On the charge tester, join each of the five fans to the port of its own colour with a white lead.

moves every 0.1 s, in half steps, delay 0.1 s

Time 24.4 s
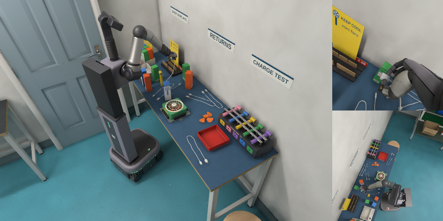C543 R490757673490596528594500534005t515526590i515550592m505538553r492536547e441663610

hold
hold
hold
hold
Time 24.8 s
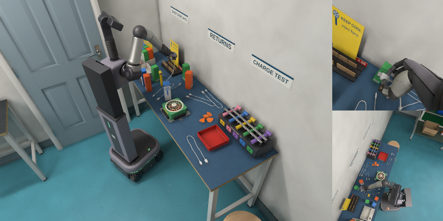C543 R490757673490596528594500534005t515526590i515550592m505538553r492536547e441663610

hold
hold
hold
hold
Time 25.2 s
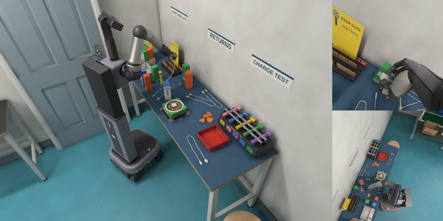C543 R490757673490596528594500534005t515526590i515550592m505538553r492536547e441663610

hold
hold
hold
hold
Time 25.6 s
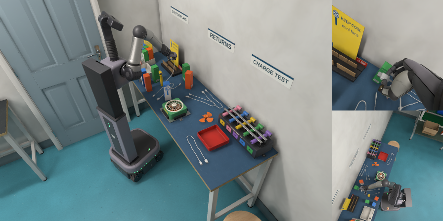C543 R490757673490596528594500534005t515526590i515550592m505538553r492536547e441663610

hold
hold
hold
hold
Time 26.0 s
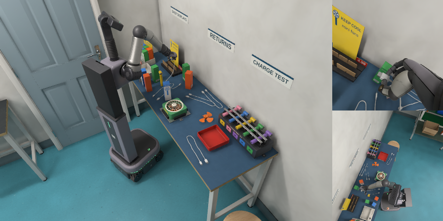C543 R490757673490596528594500534005t515526590i515550592m505538553r492536547e441663610

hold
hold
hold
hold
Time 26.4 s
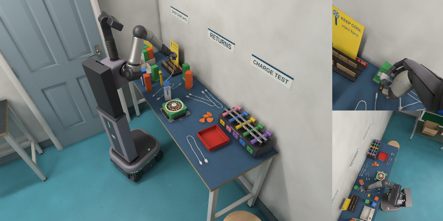C543 R490757673490596528594500534005t515526590i515550592m505538553r492536547e441663610

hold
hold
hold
R498480501508488502500
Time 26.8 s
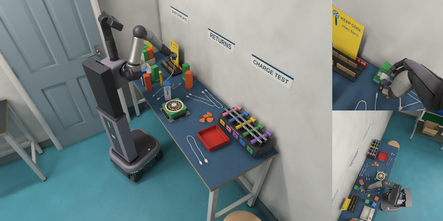C543 R490757673490596528594500534005t515526590i515550592m505538553r492536547e441663610

R497462502517476506500
R496444500525466511500
R497442499527462514500
R497454499525458515500
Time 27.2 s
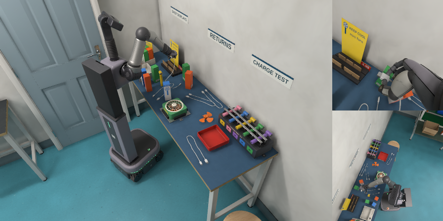C543 R490751674483592534589500545005t515526590i515550592m505538553r492536547e447662601

R497474502524456516500
R499508503520454514500e585544443
R503538501515456514500e597562457
R503554501515466514500t500511495i503488493e603574458
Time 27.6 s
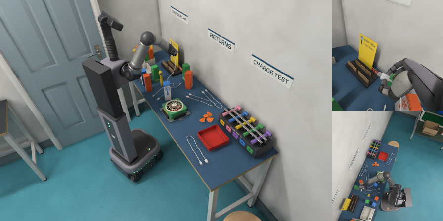C543 R489748674467586539576500565005t515526590i515550592m505538553r492536547e455665590

R502558499516480516500e595580456
R499540498516506516500
R498522497515526514500
R495506496513542511500
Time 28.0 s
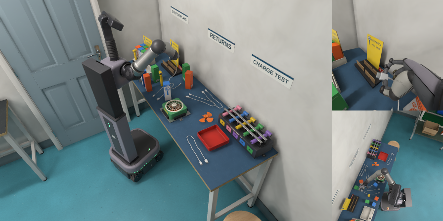C543 R489756674456579543570500572003t512527590i524548592m505538553r492536547e471677583

R494498494512548509500t505511494e553610401
R494494494512550509500
R497492495513550506500
R497492495513550506500
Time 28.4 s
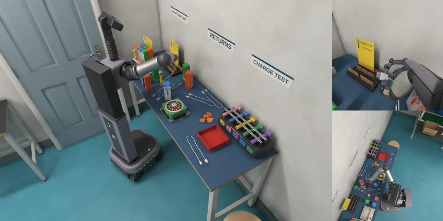C543 R489756674465573558585500552004t512527591i524548592m505538553r492536547e479692569

R498492497515550505500t506512494i494490493
R497492495516552504500
R495492496516552504500
R495492496515550503500t506512494i494489492
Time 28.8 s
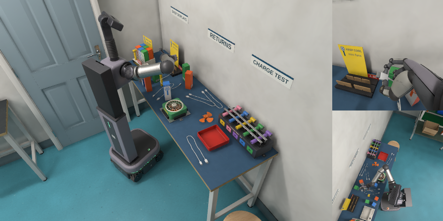C543 R489755673480567571596500527004t513526591i524548592m505538553r492536547e483703565

R495492499514550501500e515506538
R493492500516550500500e517506548
R493492500516550500500t504512494i500489494e516504558
R493486500515550498500i501490495e519518561
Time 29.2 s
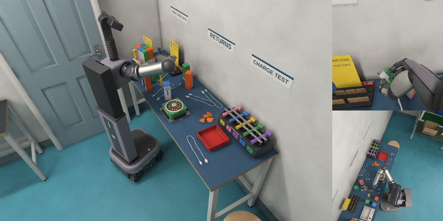C543 R489754673501561579600500499005t517526591i515550592m505538553r492536547e485705570

R490478499512548497500e522538557
R488454495508542498500e516530544
R488428491504530500500
R487398489496506500500
